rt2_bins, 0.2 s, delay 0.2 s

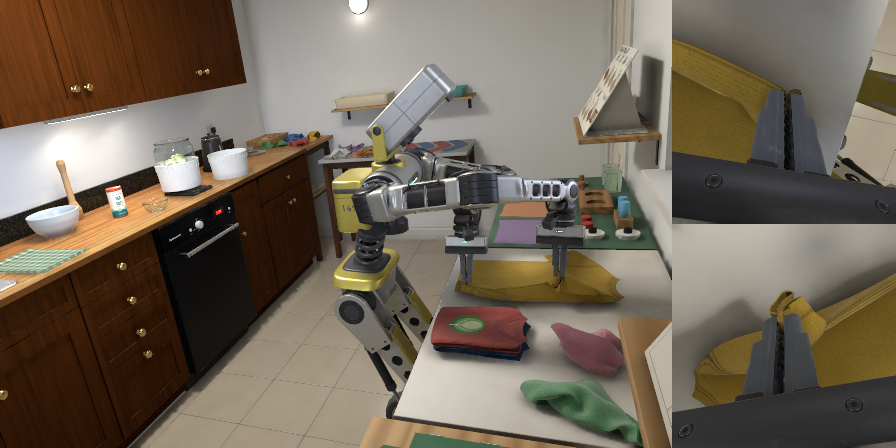R 505 -134 901, -4 -26 -97, -99 13 1, 4. L 267 -111 862, 0 -26 -97, -100 1 0, 3. Base. Camera 479 -1436 1501, -39 87 -31, 92 36 -14

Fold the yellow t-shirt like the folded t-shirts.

0 129 149 129 117 129 143 254 128 139 128 117 127 127 252 128 128 128
